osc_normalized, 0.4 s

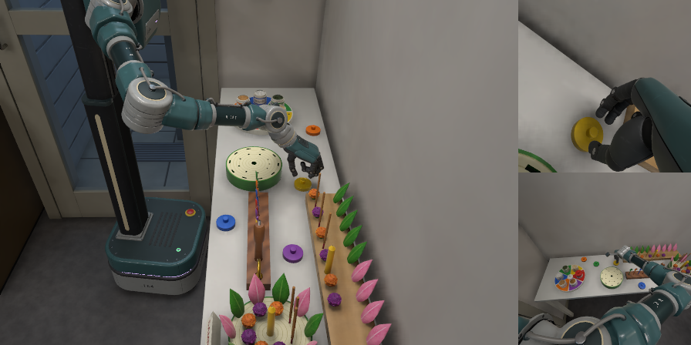R 603 -272 51, 0 0 -100, 99 13 0, 30, tips 15 24 124, 24 70 125, 7 69 125, -10 40 66, -21 39 60. Base. Camera 560 -1229 841, -7 76 -64, 99 10 2

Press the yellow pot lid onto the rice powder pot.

[0.018, 0.002, -0.124, 0.000, 0.000, 0.000, 0.65, 0.000, 0.032, 0.000, 0.000, -0.032, 0.000, 0.000, -0.034, 0.000, 0.000, 0.000, 0.000, 0.000, 0.000, 0.000, 0.000, 0.000, 0.000]
